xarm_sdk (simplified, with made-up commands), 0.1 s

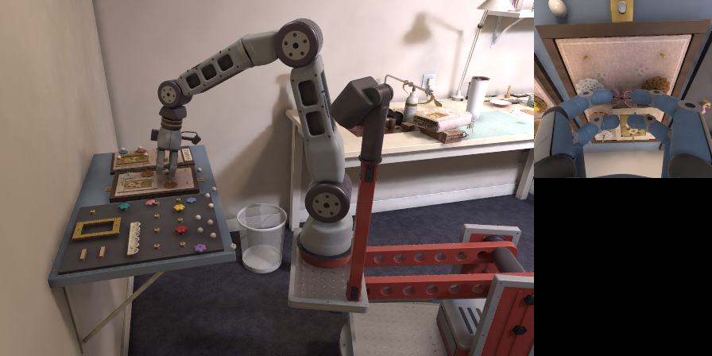R 814 -43 854, 21 8 -97, -34 94 1, 22, tips 19 -20 131, 18 18 130, -18 13 128, -18 -13 128. Base. Camera 387 1019 1382, 9 -89 -44, -99 -11 0
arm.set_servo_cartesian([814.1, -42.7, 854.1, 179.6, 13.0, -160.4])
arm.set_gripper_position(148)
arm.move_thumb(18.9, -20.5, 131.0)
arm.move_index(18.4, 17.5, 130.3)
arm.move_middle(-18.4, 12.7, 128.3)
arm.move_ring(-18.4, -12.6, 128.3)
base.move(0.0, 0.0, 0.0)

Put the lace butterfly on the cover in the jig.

arm.set_servo_cartesian([815.0, -41.8, 851.1, 179.6, 13.0, -163.4])
arm.set_gripper_position(48)
arm.move_thumb(18.8, -16.2, 128.9)
arm.move_index(18.4, 12.8, 128.8)
arm.move_middle(-18.4, 12.6, 128.4)
arm.move_ring(-18.4, -12.5, 128.4)
base.move(0.2, 0.1, 0.0)
